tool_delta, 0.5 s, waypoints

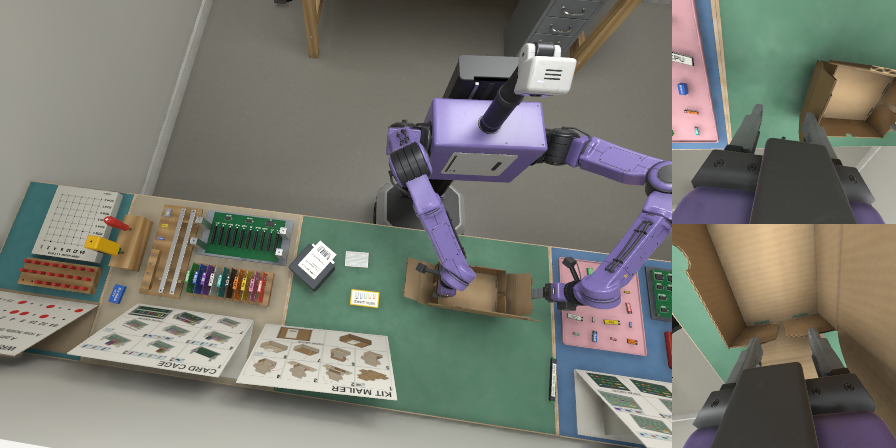R 322 1159 142, 1 100 0, -17 0 -99, 67. L 628 1112 97, -17 98 3, -97 -17 15, 58. Base. Camera 1243, -2 96 29, 100 2 0

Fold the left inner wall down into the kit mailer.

R498499508501499500501 L501576525490500500501 B500500500
